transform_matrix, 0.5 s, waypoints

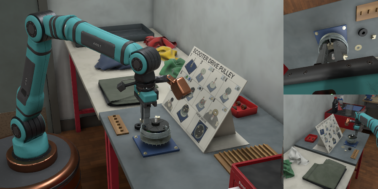R 733 -383 117, -1 0 -100, -49 87 0, 17. Base. Camera 942 -1606 786, -16 89 -42, 98 17 -1
matrix: -0.873 -0.487 -0.007 0.733 -0.487 0.873 0.001 -0.383 0.006 0.004 -1.000 0.117; gripper: 0.017
base: 0.000 0.000 0.000

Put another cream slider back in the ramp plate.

matrix: -0.873 -0.487 -0.006 0.731 -0.487 0.873 0.001 -0.385 0.005 0.004 -1.000 0.106; gripper: 0.000
